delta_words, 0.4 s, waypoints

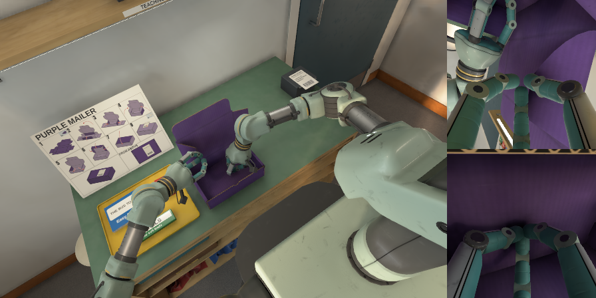R -75 834 474, -33 94 -11, -94 -33 0, 0, tips 0 -6 143, 8 5 146, -7 5 145. L -172 689 439, 48 40 78, -75 65 13, 7, tips 0 12 146, 10 -6 147, -9 -6 146. Base. Camera 1670, -11 82 57, 99 13 0

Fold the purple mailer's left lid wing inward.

R up 30 tipaway 0 open 1t500499501i493495497m505495497 L right 45 down 15 near 15 tipnear 19 cw 7 tipleft 11 close 1t500499501i500500500m499500501 B501501500
